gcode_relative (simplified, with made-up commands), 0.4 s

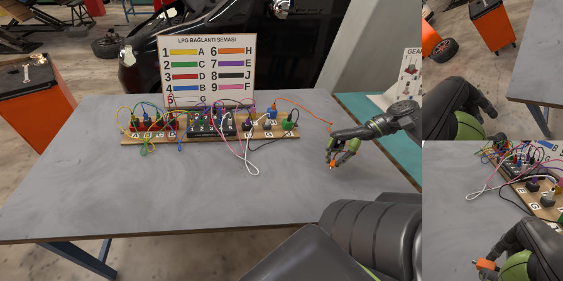R 203 -592 883, -22 48 -85, 91 42 0, 2, tips 17 35 124, 16 58 125, 7 45 63, -10 43 56, -22 42 51. L 400 362 1037, 3 -16 -99, -98 -18 0, 11, tips 15 -28 124, 15 -66 125, 6 -43 75, -10 -40 66, -22 -39 59. Base. Head -33 45. Camera 88 -45 1375, 59 -38 -71, -54 -84 0

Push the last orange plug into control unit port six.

T1 G91 G1 X3.5 Y-3.6 Z12.6 A-1.8 B-1.1 C15.3 S0.0
